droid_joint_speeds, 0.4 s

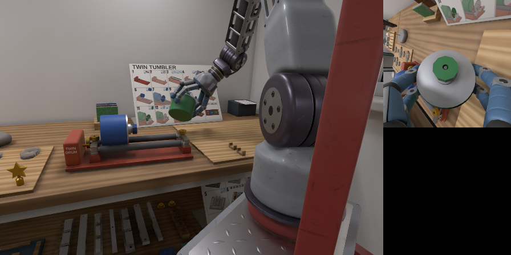R joints 46 27 114 57 58 22, 759 -225 125, 48 51 -71, -13 -76 -64, 81, tips 19 -50 147, 18 47 147, -18 47 147, -18 -49 147. Torso joints 382. Base. Camera 205 420 290, 60 -75 -28, -78 -63 3

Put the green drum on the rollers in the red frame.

[-0.06, -0.30, 0.35, -0.05, 0.03, 1.97, 0.48, 0.000, 0.000, 0.000, 0.000, 0.000, 0.000, 0.000, 0.000, 0.000, 0.000, 0.000, 0.000, 0.000, 0.000, 0.000, 0.000]
